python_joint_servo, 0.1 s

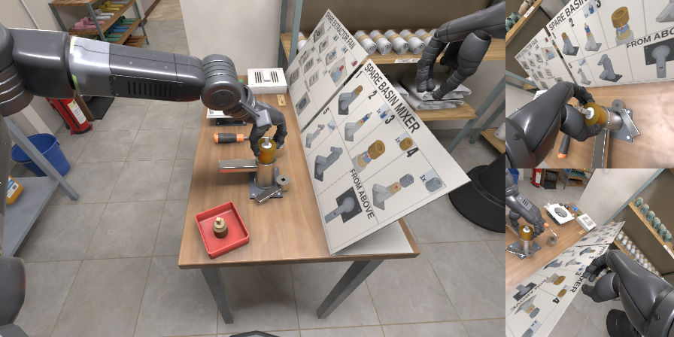R joints 106 48 -76 94 90 -79 19, 522 -193 333, 0 0 -100, 87 49 0, 10, tips 15 34 124, 24 60 125, 6 59 125, -10 41 66, -22 39 59. L joints 112 36 -117 101 86 -39 29, 522 87 143, 0 1 -100, -77 64 0, 41, tips 15 -17 124, 24 -73 126, 6 -74 126, -10 -43 56, -22 -42 51. Torso joints 305. Base. Head 13 46. Camera 86 18 547, 65 16 -74, 23 -97 -1
right.servo_j([1.858, 0.833, -1.318, 1.633, 1.570, -1.387, 0.333])
right.gripper.move(0.010)
right.move_thumb(0.015, 0.034, 0.124)
right.move_index(0.024, 0.060, 0.125)
right.move_middle(0.006, 0.059, 0.125)
right.move_ring(-0.010, 0.041, 0.066)
right.move_little(-0.022, 0.039, 0.059)
left.servo_j([1.953, 0.633, -2.041, 1.755, 1.492, -0.682, 0.507])
left.gripper.move(0.041)
left.move_thumb(0.015, -0.017, 0.124)
left.move_index(0.024, -0.073, 0.126)
left.move_middle(0.006, -0.074, 0.126)
left.move_ring(-0.010, -0.043, 0.056)
left.move_little(-0.022, -0.042, 0.051)
torso.move(0.305)
base.move(0.000, 0.000, 0.000)
head.move(0.230, 0.800)

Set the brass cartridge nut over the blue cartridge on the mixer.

right.servo_j([1.856, 0.834, -1.319, 1.635, 1.568, -1.385, 0.334])
right.move_thumb(0.015, 0.035, 0.125)
right.move_index(0.023, 0.059, 0.125)
right.move_middle(0.006, 0.060, 0.125)
right.move_little(-0.021, 0.039, 0.059)
left.servo_j([1.815, 0.672, -1.873, 1.649, 1.766, -0.750, -0.070])
left.gripper.move(0.026)
left.move_thumb(0.016, -0.045, 0.117)
left.move_index(0.022, -0.057, 0.122)
left.move_middle(0.006, -0.056, 0.120)
left.move_little(-0.021, -0.041, 0.051)
torso.move(0.306)
